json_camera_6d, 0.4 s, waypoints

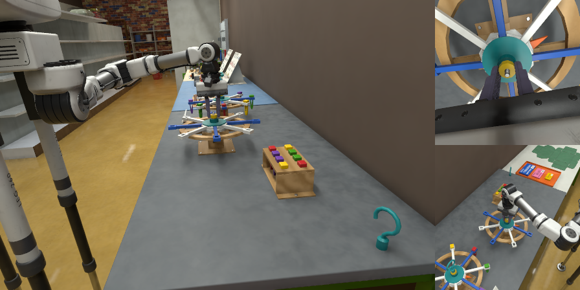R -15 -118 1038, 6 93 37, -99 11 -10, 25. Base. Camera 402, -6 -93 -36
{"arm": {"position": [-0.015, -0.118, 1.038], "rotation": [0.135, 0.358, -0.924, -0.989, 0.106, -0.103], "gripper": 0.025}, "base": [0.000, 0.000, 0.000]}

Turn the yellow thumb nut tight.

{"arm": {"position": [-0.016, -0.117, 1.038], "rotation": [0.050, 0.363, -0.930, -0.997, 0.068, -0.028], "gripper": 0.000}, "base": [0.000, 0.000, 0.000]}
